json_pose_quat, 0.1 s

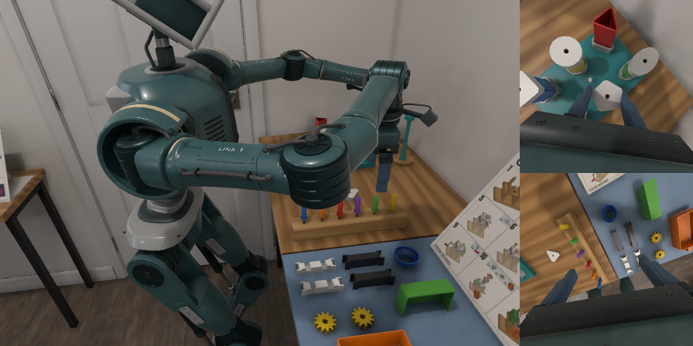R 482 -69 250, 0 0 -100, 0 -100 0, 110. L 506 474 117, -34 32 -88, 67 74 1, 50. Base. Camera 324 -721 660, -13 84 -53, 99 11 -7
{"right": {"position": [0.482, -0.069, 0.250], "rotation": [0.001, -1.000, 0.000, -0.001], "gripper": 0.110}, "left": {"position": [0.506, 0.474, 0.117], "rotation": [0.225, -0.350, -0.905, -0.093], "gripper": 0.050}, "base": [0.000, 0.000, 0.000]}

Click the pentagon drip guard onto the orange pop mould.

{"right": {"position": [0.483, -0.068, 0.251], "rotation": [0.000, -1.000, 0.000, 0.000]}, "left": {"position": [0.506, 0.474, 0.128], "rotation": [0.222, -0.352, -0.905, -0.088], "gripper": 0.040}}
